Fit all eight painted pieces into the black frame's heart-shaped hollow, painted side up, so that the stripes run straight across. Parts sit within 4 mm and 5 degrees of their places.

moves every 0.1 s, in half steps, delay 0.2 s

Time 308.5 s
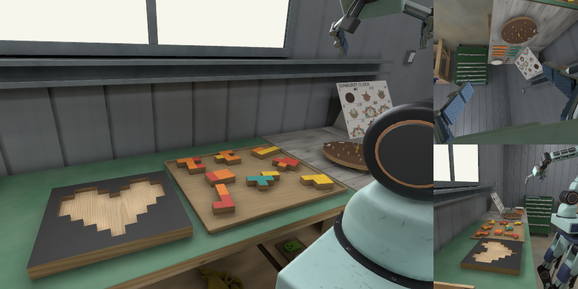C522 R592498402559560554426513566138e587443285

hold
R500502500
R499510502500504504500
R496522505498508513500e497492519
R491534509497514519500e500488531
R488548510497520525500e495484542
R484560510497526530500e491482551
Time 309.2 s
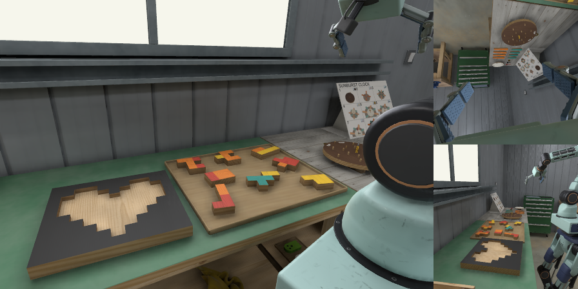C522 R591500402558563552428510568138e587442287

R480566510497534534500e486480560
R478570509498542535500e478478567
R476570508498550535500e469480572
R475570506499558533500e459482575
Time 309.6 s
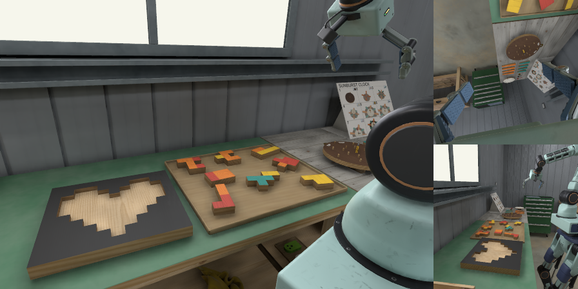C522 R588513404552576539442498581138e585438298

R472566506503566530500e448484575
R467560513511572528500e434488570
R456554525521574526500e424492561
R438558541529570528500
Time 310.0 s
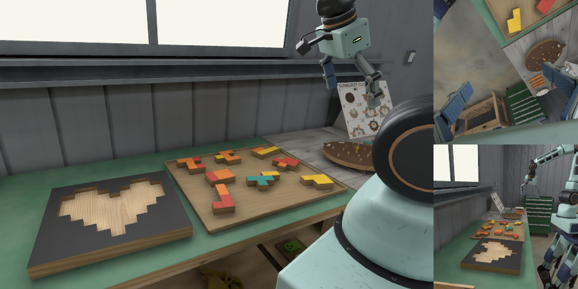C522 R583528406544588518485488598138e575434315

R424566550532560529500
R425570548531548528500e450508542
R430574543528544529500e465510543
R435576537524544532500e474510548
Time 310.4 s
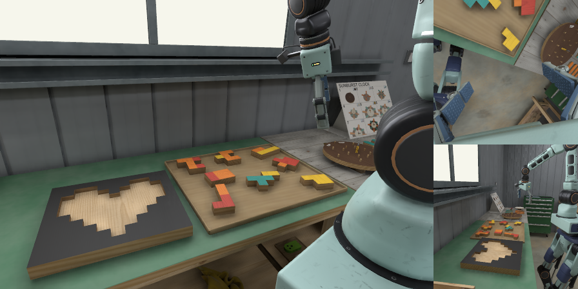C522 R570541414534593515539472588138e558433327

R439574533520544532500e481510548
R444574528517546533500e488514552
R450568525515544534500e497514547
R455560518511540532500e503514544
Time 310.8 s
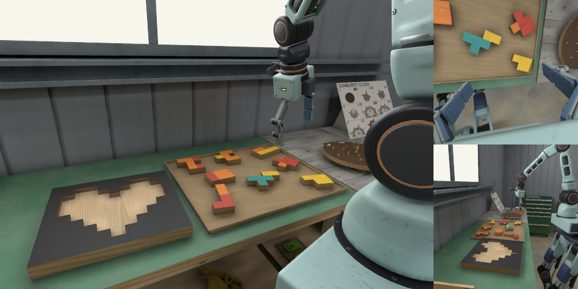C522 R556558422520596522573471562138e550436339

R462554515510538529500e508514542
R467546513507536526500e510512538
R472536511505530522500e511510532
R479528507505524518500e513510524
